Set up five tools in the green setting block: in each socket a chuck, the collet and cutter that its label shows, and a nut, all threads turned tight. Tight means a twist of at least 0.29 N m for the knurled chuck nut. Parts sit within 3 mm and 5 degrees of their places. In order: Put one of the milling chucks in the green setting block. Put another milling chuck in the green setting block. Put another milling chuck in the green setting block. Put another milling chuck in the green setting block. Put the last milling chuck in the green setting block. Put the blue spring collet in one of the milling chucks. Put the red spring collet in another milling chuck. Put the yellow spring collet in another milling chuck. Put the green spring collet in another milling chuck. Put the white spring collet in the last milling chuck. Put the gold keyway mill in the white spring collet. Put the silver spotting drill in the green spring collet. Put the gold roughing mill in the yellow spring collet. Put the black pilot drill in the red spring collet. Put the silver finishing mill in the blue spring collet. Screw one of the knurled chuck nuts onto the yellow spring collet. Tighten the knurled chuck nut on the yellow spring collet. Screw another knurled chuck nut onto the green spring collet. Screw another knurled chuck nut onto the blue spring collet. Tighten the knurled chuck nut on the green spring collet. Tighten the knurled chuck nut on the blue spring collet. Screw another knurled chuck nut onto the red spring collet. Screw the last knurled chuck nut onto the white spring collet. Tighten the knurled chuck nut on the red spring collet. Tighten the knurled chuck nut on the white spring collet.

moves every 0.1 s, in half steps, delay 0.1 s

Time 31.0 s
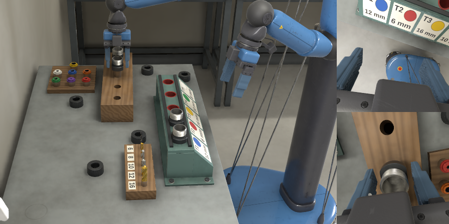C533 R461706644501599483400500493058e534628677 L552677561474596489476505597094e634655597

hold
hold
hold
hold
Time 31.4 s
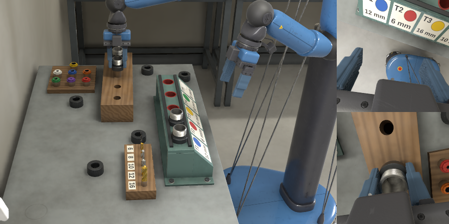C533 R461706644501599483400500493042e534628677 L552677560474596489476505597094e634655597

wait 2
R500474500
R500446500
R498414500
R502392500
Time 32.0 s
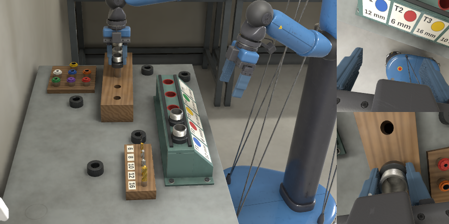C533 R461702644501599483400500493042e536630677 L552677560474596489476505597094e634656597

R504390494
R511408487
R529436462
R547460437
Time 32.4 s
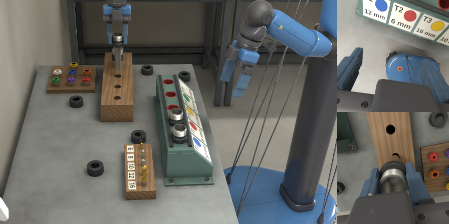C533 R462680643501599483400500493042e537631677 L552677561474596489476505597094e634655597

R560476420500498500500
R564480412
R566482413
R566482414
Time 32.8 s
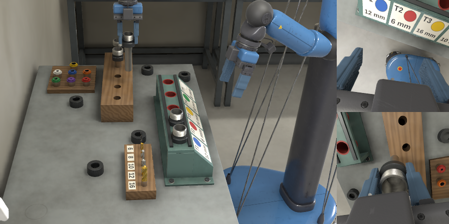C533 R474675627501599483400500493042e544634671 L552677560474596489476505597094e634655597

R566484414
R566486414498498500500
R564484414
R564484414
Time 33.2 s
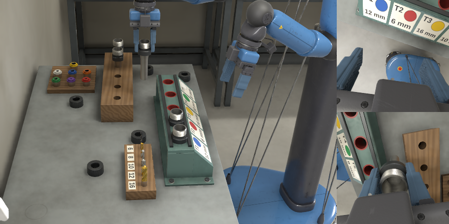C533 R489672607501598483400500492042e550636663 L552677560474596489476505597094e634655596

R564484414
R566490414500498500500
R564502418
R555514430
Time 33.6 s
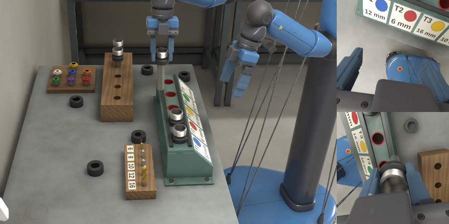C533 R503671588502598483400500491042e556634653 L552677560474596489476505597094e634655597

R535524454
R518528479
R506516496
hold
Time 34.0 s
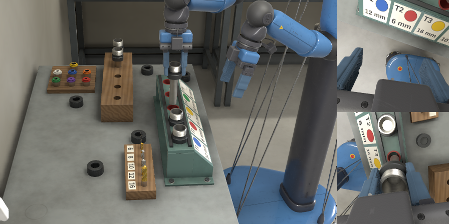C533 R511677576501598483400500491042e559633648 L552677560474596489476505597094e634655596

R500494502
hold
R500498500
R502514502
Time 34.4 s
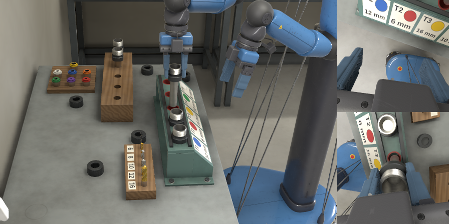C533 R511678576502598482400500491042e560633649 L552677561474596489476505597094e634655597

R502532502
R502552502
R500562500
R500568500
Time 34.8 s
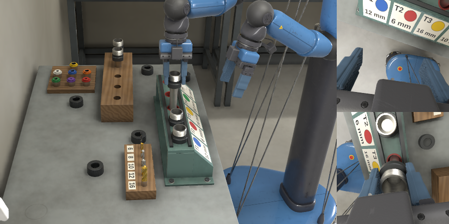C533 R511685576502598482400500491042e560634649 L552677560474596489476505597094e634655597

R500564500
R500548502
R500532502
R500522502
